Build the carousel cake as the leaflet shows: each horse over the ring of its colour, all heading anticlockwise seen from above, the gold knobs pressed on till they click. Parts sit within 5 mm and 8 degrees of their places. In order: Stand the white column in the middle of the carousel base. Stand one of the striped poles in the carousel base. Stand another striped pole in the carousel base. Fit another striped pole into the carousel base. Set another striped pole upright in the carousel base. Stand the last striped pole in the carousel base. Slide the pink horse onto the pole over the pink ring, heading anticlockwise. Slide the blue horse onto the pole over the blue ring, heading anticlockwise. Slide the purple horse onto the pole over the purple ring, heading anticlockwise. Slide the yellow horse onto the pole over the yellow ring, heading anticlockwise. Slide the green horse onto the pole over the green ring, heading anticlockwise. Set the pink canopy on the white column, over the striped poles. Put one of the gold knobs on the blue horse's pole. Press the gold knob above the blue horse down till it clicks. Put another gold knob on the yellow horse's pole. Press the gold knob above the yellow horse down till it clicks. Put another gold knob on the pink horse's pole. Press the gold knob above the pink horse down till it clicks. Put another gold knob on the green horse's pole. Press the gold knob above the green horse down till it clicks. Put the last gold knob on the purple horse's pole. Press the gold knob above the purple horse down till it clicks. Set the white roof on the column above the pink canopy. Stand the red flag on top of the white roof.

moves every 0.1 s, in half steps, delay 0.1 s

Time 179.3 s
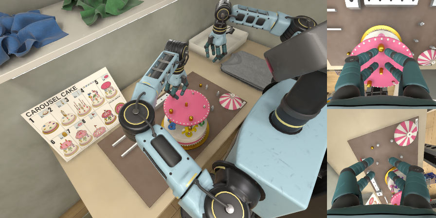C552 R555633440500600500548500412031t518476631i519524631m481524631r481476631e625591414 L504640385500600500572500569010t519513631i519487631m481486631r481515631e475591314

Lt500496500i500505500m500505500r500496500
Lt500495500i500505500m500505500r500496500
Lt500495500i500505500m500505500r500496500
Li500504500m500505500r500496500
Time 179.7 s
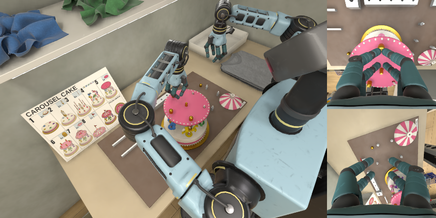C552 R554633440500600500548500412031t518476631i519524631m481524631r481476631e625591414 L503640385500600500572500569000t519507631i519492631m481492631r481510631e475591314

Lr500496500
Lr500496500
Lt500496499i500505498m500503499r500497499
Lt500495498i500508497m500506498r500495498
L500502496r500496498
L500504496i500507497m500505498
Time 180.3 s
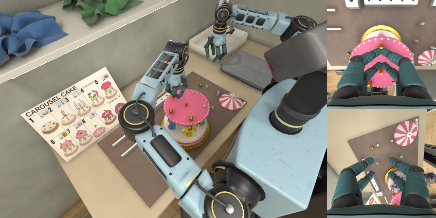C552 R554633440500600500548500412031t518476631i519524631m481524631r481476631e625591414 L504641385500600500572500569000t519505632i519493632m481495631r481508631e475591314

L500508496
L500510496
L499516497t500487493i500520489m500518490r500483491
L499520497t500477485i500535475m500532476r500468477
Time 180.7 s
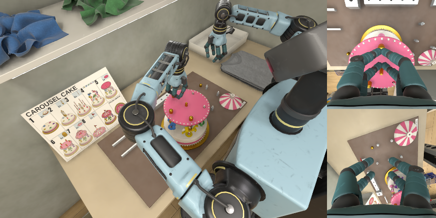C552 R555633439500600500548500412031t518476631i519524631m481524631r481476631e625591414 L504641385500600500572500569000t519505631i519494631m481496631r481507631e474592313

L499524497t500471480i500541466m500538467r500462469
L501526498t500475484i500536473m500533474r500466476
L498528499t500478487i500532478m500528480r500472481
L497530501t500482490i500527484m500523485r500477486
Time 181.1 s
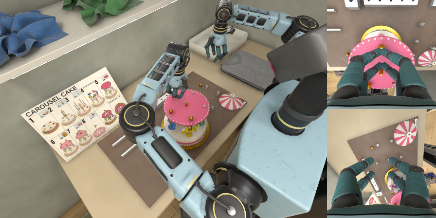C552 R555633439500600500548500412031t518476631i519524631m481524631r481476631e625591414 L504642385499600502572499569000t519505631i519494631m481497630r481506630e474592314

L497530501t500486494i500521489m500518490r500482491
L500528500t500490496i500515493m500512494r500488494
L500524500t500493498i500510496m500507497r500493497
L502518501
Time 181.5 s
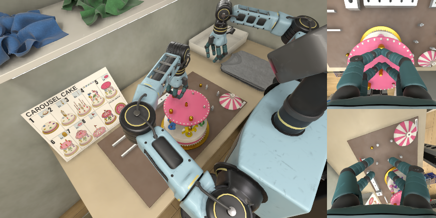C552 R555633439500600500548500412031t518476631i519524631m481524631r481476631e625591414 L504642385499600502572499569000t519505631i519494631m481496631r481507631e475592314

L502512501
L500506500
L501496498
L500488496m500508496
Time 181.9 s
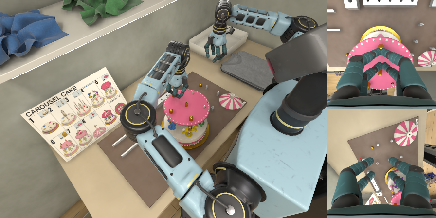C552 R555633440500600500548500412031t518476631i519524631m481524631r481476631e625591414 L504642386499600501572500569000t519504631i519493631m481496631r481507631e475592314

L500488496i500512495m500509495r500491496
Lt500493496i500514494m500510495r500490495
Lt500492496m500511495r500489495
Lt500491495i500516492m500513493r500487494
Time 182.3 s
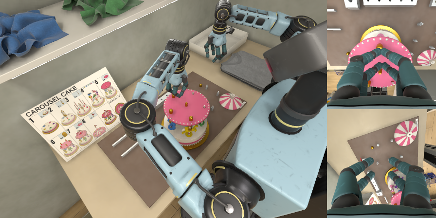C552 R554633440500600500548500412031t518476631i519524631m481524631r481476631e625592414 L504640386500600500572500569000t519505631i519493632m481496631r481507631e475591314

Lt500490495i500517492m500514493r500486494
L499496497r500486493
L500480496t500499498i500507496m500504497r500495497
L498462492t500516500i500488499m500486500r500513500
L493448474t500528500i500474499m500472500r500525500
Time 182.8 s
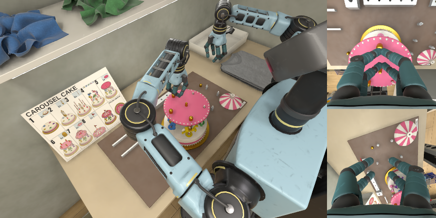C552 R554633440500600500548500412031t518476631i519524631m481524631r481476631e625591414 L504638385500600500572500569000t519506631i519494631m481495631r481507630e476590314

L485448452i500473501m500473501r500525501
L476466420t500516500i500480500
L465492392i500491500
L458518373e422508400
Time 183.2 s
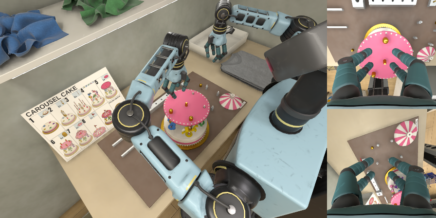C552 R555633440500600500548500412031t518476631i519524631m481524631r481476631e625591414 L502631377500600501572499569047t519532631i519469631m481469632r481531631e467587305

L455534366497498501500
L458544366
L460552370
L462564375
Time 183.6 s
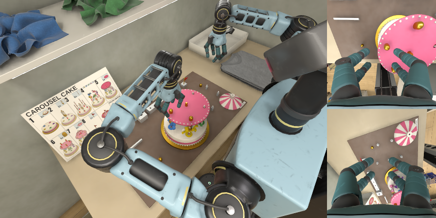C552 R554633439500600500548500412031t518476631i519524631m481524631r481476631e625591414 L495635357500600501572499570050t519533631i519467631m481467631r481533631e458589290

L463578383
L469596397
L474612412
L481622430
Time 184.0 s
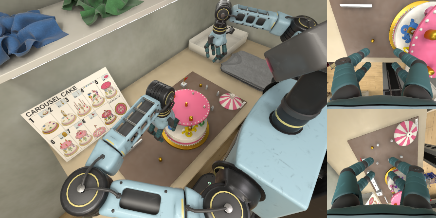C552 R554633439500600500548500412031t518476631i519524631m481524631r481476631e626591414 L488648337500600501572500570050t519533631i519467631m481467631r481533631e452596269

L485628445e500546448
L491626463
L495616475
L499590487
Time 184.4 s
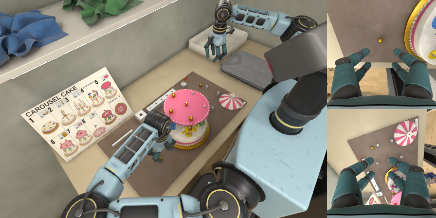C552 R554633439500600500548500412031t518476631i519524631m481524631r481476631e625591414 L485671327500600500572500570050t519533631i519467631m481467631r481533631e451605259

L500564493
L500538496
L500522496
hold
